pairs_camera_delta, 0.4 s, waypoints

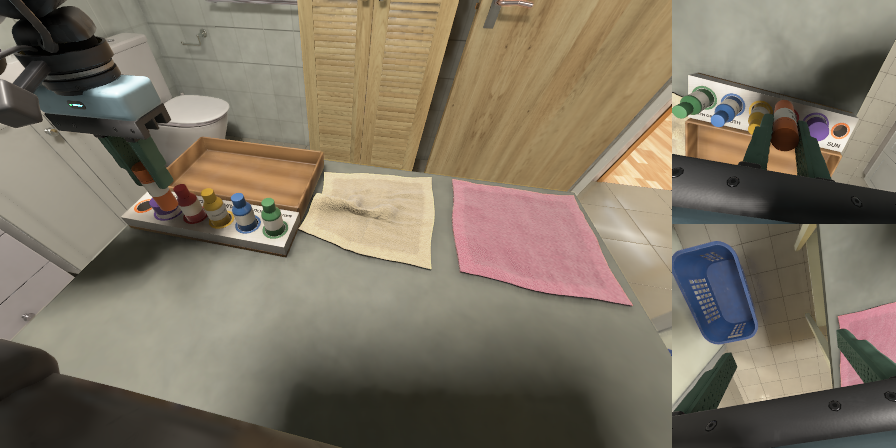R 558 40 179, 0 66 75, -98 -15 13, 110. L -253 -65 347, 0 67 75, -98 -14 13, 24. Base. Head 11 49. Camera 376, 0 -66 -75

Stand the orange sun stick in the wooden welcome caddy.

R: position x=+0 y=+0 z=+0 | L: position x=-110 y=-21 z=+58 rotation rx=+0.4 ry=+1.3 rz=+1.1 grip=-8 | base forward=+0 left=+0 turn_left=+0.0 | head pan=-0.1 tilt=+0.0
